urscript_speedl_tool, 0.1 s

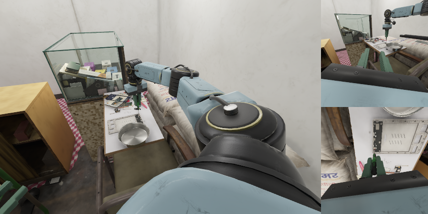R -130 428 660, -1 100 0, -82 -1 -58, 12. L -363 362 165, 18 0 98, 95 26 -18, 30. Camera 1235, 0 57 82, 100 0 0

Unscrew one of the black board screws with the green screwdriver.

speedl(in_tool([0.001, 0.000, -0.010, 0.00, 0.00, 0.00]), a=5) # right
rq_move(254) # right
speedl(in_tool([0.000, 0.000, 0.000, 0.00, 0.00, 0.00]), a=5) # left
rq_move(184) # left
